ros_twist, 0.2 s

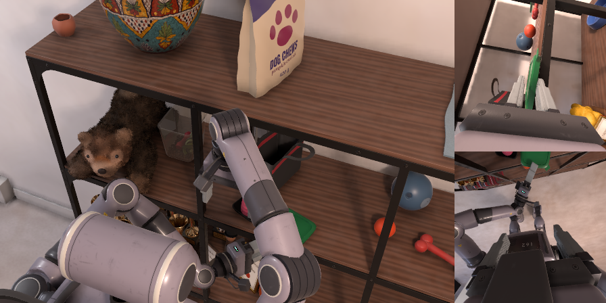R 328 -96 312, 0 0 -100, 0 -100 0, 94. L 488 -144 7, 80 -60 0, 1 1 -100, 26. Camera -365 -414 1151, 67 31 -67, 42 -91 -1

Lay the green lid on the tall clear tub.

right_twist: {linear: {x: 0.000, y: 0.000, z: 0.000}, angular: {x: 0.00, y: 0.00, z: 0.00}}
right_gripper: {position: 0.094}
left_twist: {linear: {x: 0.002, y: -0.005, z: 0.000}, angular: {x: 0.00, y: 0.00, z: 0.21}}
left_gripper: {position: 0.026}
